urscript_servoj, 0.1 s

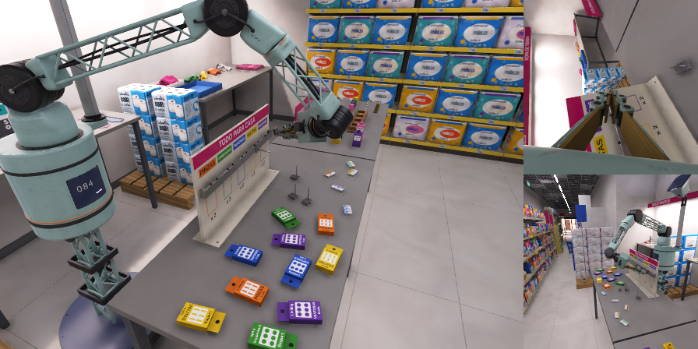R joints -25 69 70 53 88 -42, 661 583 1088, -73 54 -42, 20 -42 -89, 3. Torso joints 340. Base. Camera 1067 -562 1574, -36 79 -50, 91 41 -1
servoj([-0.4282, 1.2059, 1.2246, 0.9175, 1.5388, -0.7416])
rq_move(250)
set_torso([0.340])
set_base([0.000, 0.000, 0.0000])

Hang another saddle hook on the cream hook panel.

servoj([-0.4322, 1.2408, 1.2095, 0.9162, 1.6702, -0.5925])
rq_move(255)
